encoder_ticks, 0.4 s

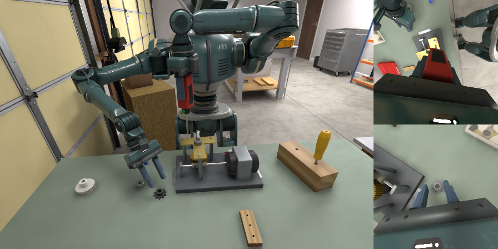R joints 80 61 -99 106 -101 44 3, 498 -220 67, 36 36 -86, 70 -71 -1, 38. L joints 116 -3 -90 84 -65 91 -33, 364 -105 307, 1 0 -100, -87 50 -1, 42. Torso joints 488. Base. Camera 958 -104 526, -87 -1 -49, 3 100 -6
2961,2745,916,3259,898,2544,2081,38,3368,2017,1024,2999,1313,3088,1669,42,488,0,0,2048

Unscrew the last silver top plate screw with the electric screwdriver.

2960,2746,916,3258,898,2542,2080,38,3363,2166,1027,3146,1309,3093,1669,32,488,0,0,2048
